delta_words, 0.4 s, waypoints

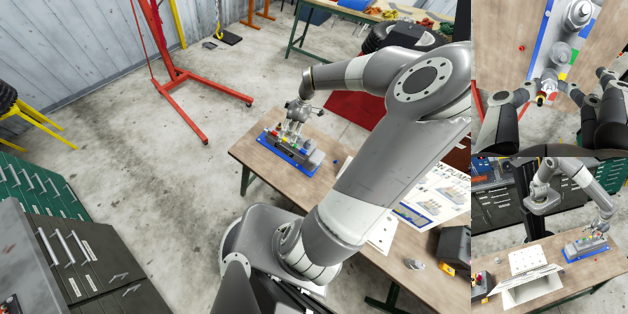R 285 638 527, 0 100 0, -40 0 -92, 24, tips 0 -25 175, 30 95 176, 0 22 177, -30 95 176. Base. Camera 820, 0 87 49, 100 0 0

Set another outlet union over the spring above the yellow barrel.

R left 1 up 1 away 1 cw 22 close 15t500526489m500461480r500500500 B500500500
